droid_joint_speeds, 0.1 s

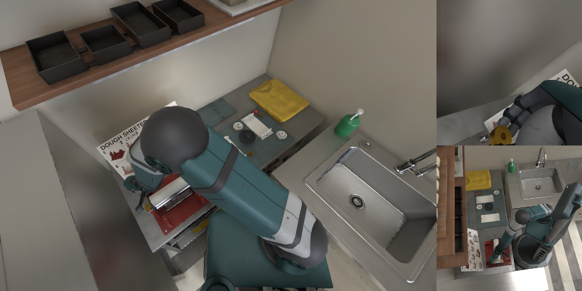R joints -67 43 116 -17 0, 257 494 212, 0 0 -100, 39 92 0, 20, tips 15 28 124, 24 63 125, 6 61 125. Torso joints 884. Base. Camera 9 174 971, 53 1 -85, 1 -100 0

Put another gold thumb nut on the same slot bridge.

[-0.03, 0.01, -0.05, 0.10, -0.04, 0.95, 0.000, 0.000, 0.000, 0.000, 0.000, 0.000, 0.000, 0.000, 0.000, 0.000, 0.000, 0.000, 0.00]
